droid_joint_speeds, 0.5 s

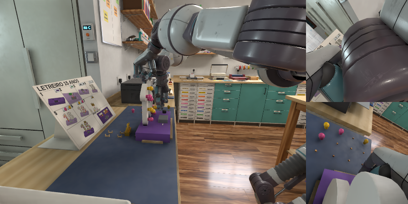R joints 145 27 -123 94 -71 88 -15, 744 -113 96, 5 31 -95, -31 -90 -31, 15, tips 22 34 153, 23 85 155, 9 54 93. L joints 130 31 -85 95 74 -70 43, 822 -24 248, 1 0 -100, -91 42 -1, 0, tips 30 -55 100, 27 -53 150, 8 -55 93. Torso joints 388. Base. Camera 683 716 354, 12 -96 -27, -99 -13 0

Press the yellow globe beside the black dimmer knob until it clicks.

[0.04, 0.19, 0.04, 0.09, 0.09, -0.02, 0.08, 0.86, -0.002, -0.003, 0.000, 0.000, 0.000, 0.000, 0.000, 0.000, 0.000, 0.00, 0.00, 0.00, 0.00, 0.00, 0.00, 0.00, 1.00, 0.000, 0.000, 0.000, 0.000, 0.000, 0.000, 0.000, 0.000, 0.000, 0.000, 0.000, 0.000, 0.000]
